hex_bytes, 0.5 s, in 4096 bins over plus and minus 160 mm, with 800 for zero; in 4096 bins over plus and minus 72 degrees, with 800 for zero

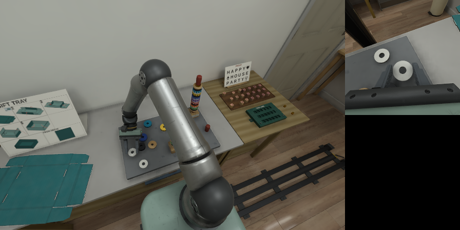R -219 750 337, 2 72 -69, -100 0 -3, 45. Base. Head -19 52. Camera 817, 0 79 61, 100 0 0

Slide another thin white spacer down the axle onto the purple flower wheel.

B4C5614708068077F4AE4800800800800800
